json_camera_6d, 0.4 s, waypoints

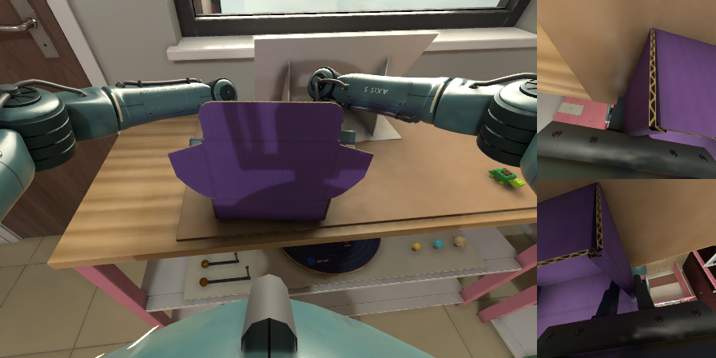R 109 23 493, -4 100 6, 100 4 -3, 26. L -106 35 517, -1 99 11, 100 1 -1, 9. Base. Head 0 46. Camera 431, 0 -70 -72
{"right": {"position": [0.109, 0.023, 0.493], "rotation": [0.033, -0.062, 0.998, 0.999, 0.042, -0.030], "gripper": 0.026}, "left": {"position": [-0.106, 0.035, 0.517], "rotation": [0.007, -0.106, 0.994, 1.000, 0.012, -0.005], "gripper": 0.009}, "base": [0.000, 0.000, 0.000], "head": [0.002, 0.798]}

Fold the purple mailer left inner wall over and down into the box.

{"right": {"position": [0.108, 0.031, 0.501], "rotation": [0.144, -0.064, 0.988, 0.986, -0.075, -0.148], "gripper": 0.027}, "left": {"position": [-0.107, 0.041, 0.520], "rotation": [0.006, -0.058, 0.998, 1.000, 0.011, -0.006], "gripper": 0.004}, "base": [0.000, 0.000, 0.000], "head": [0.005, 0.796]}
